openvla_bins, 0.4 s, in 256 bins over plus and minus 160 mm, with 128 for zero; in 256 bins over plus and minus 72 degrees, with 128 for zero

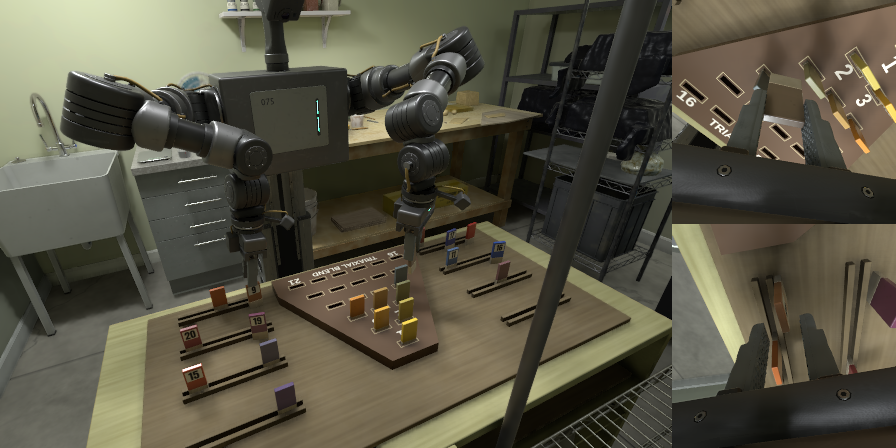R -195 119 803, -7 91 41, 47 39 -79, 29. L 167 57 777, 1 86 52, -49 46 -74, 31. Base. Camera 571, -4 -89 -46

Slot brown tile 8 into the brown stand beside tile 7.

128 128 128 128 128 128 67 88 135 137 132 169 155 61 128 128 128
